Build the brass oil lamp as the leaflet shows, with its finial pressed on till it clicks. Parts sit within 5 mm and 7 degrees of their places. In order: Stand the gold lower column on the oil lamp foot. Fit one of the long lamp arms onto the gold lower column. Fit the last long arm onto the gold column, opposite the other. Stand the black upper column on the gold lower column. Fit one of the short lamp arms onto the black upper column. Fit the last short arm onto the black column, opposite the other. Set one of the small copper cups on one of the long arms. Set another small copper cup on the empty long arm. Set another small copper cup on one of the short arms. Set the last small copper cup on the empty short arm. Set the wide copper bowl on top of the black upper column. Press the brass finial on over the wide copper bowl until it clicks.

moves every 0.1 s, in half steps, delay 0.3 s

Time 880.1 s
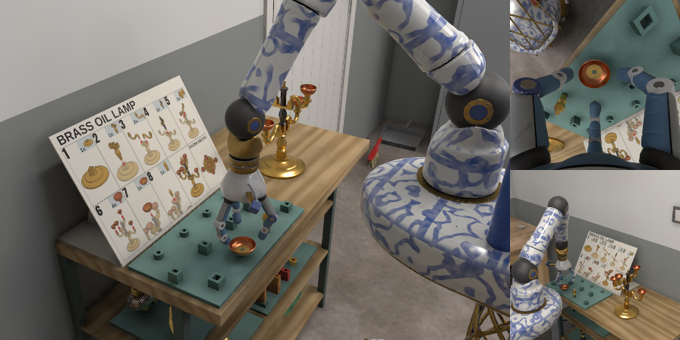C529 R495659467500600500403500525068t500458646i537521646m464521646e539531487

hold
Rt500502500i498499500m502499500
R502506501t500503500i496498500m504498500
R502512501501500498500t500502500i499499500m501499500
R500522500t500503500i496498500m504498500e488516503
R501526498t500500501i500500501m499500500
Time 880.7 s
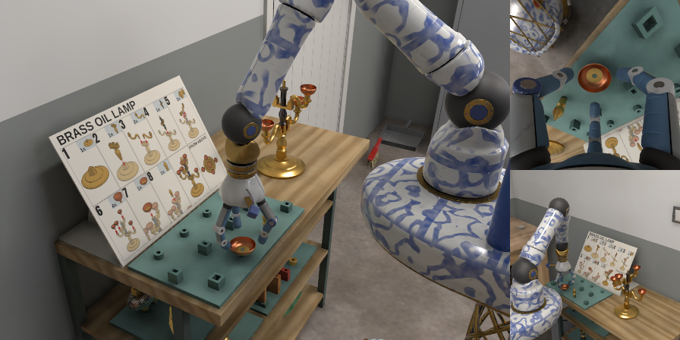C529 R495660467500600500403501525066t500459646i536521646m464521646e539531487

R503522500t500499500
R500512500t500499500i501501500
R500506500
hold
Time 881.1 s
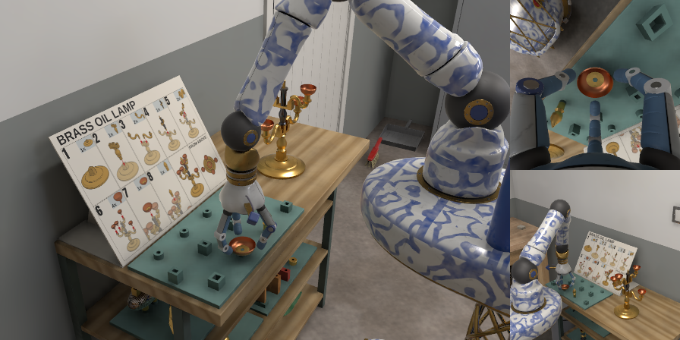C529 R496665467501600500403501525062t500461647i534519647m467519646e536535487

hold
hold
Rt500506500i495497500m505498500
Rt500511500i491494500m510495500
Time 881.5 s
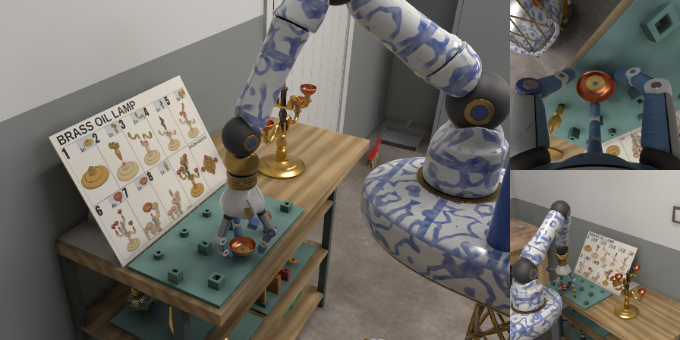C529 R496666467501600500403501525064t500460647i534520646m465520646e535535487

Rt500511500i490494500m510494500
Rt500504499i495497499m505497499
Rt500506498i492495497m508495497
Rt500510495i487493494m514492494
R500494500t500510496i487493495m513492495
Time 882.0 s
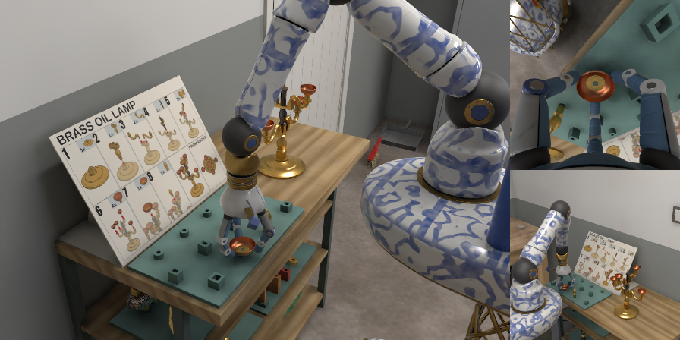C529 R496666467501600500403501525050t500468647i529516647m471517647e535535487

R500484500
R502466504499500504500i488494496
R503448510500498510500
R508436526501496518500
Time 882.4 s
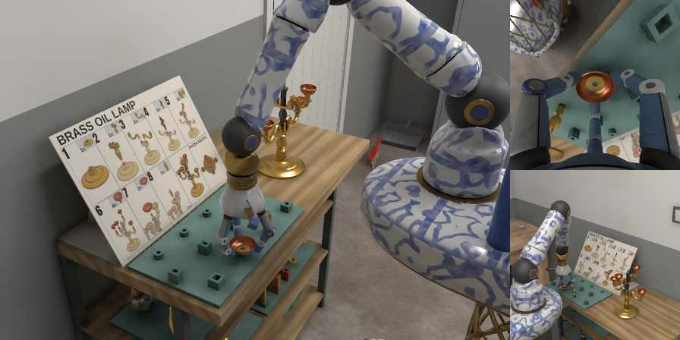C529 R496665467501600500403501526048t500468646i527516646m472516646e536534487

R516428549504496525500
R522428568504496528500
R523434579507494528500
R523440584512494524500
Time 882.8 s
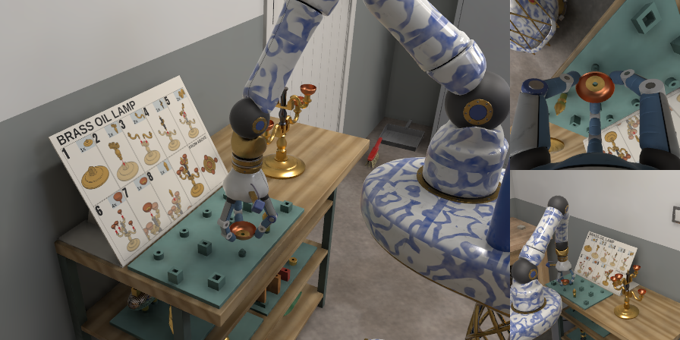C529 R496654471491600501403491524048t500468646i527516646m472516646e548522488

R522444585515494521500
R523448587514496515500
R524448589514496508500
R524448589513496502500
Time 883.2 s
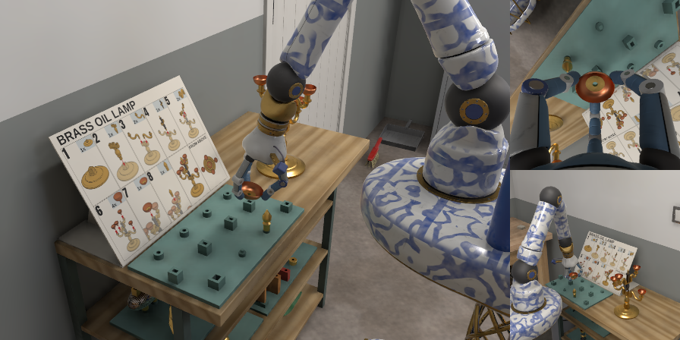C529 R501638491469595507407468518048t500468646i527516646m472516646e565511487

R522448588511496498500
R522448588511496496500
R522448588512496497500
R521446590511496496500
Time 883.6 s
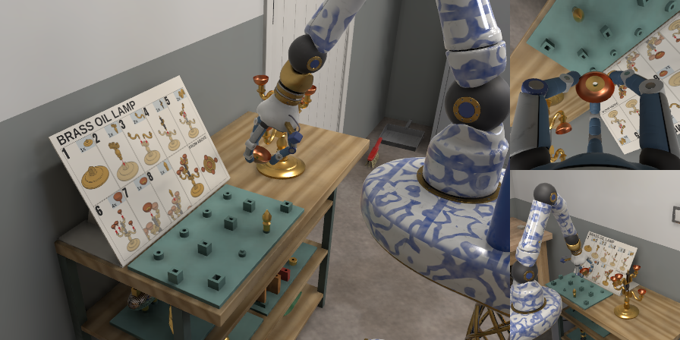C529 R505628508465593514408464512048t500468646i527516646m472516646e579506491

R521446590510496493500
R521448590507494488500e526502522
R520448587500494483500
R522448591494496478500
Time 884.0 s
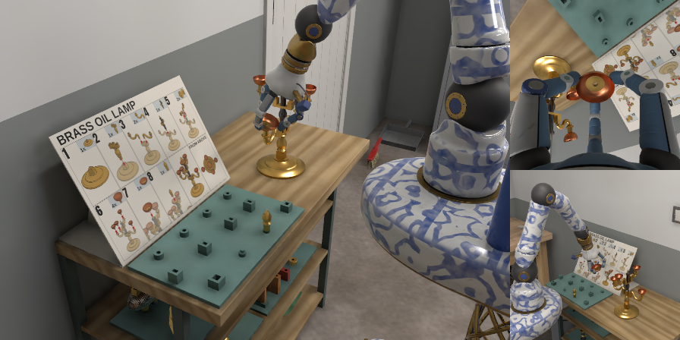C529 R510615530469593520406467506048t500468646i527516646m472516646e588505493

R520450591489496477500
R518456593487496478500
R518466590485496477500
R517482577484496478500
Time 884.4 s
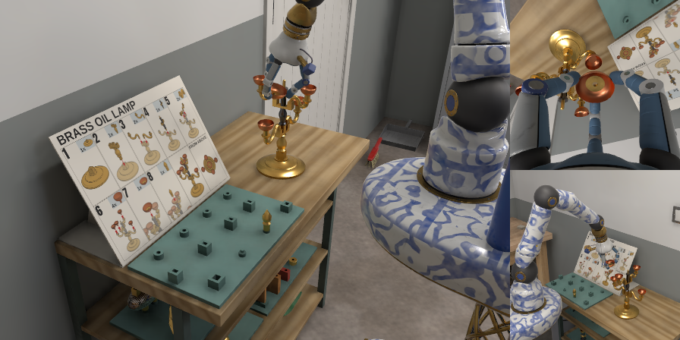C529 R514606547480596517402479503048t500468646i527516646m472516646e590508503

R512504558485496484500
R509518539489498487500
R503520517493500492500
R499514504498500496500
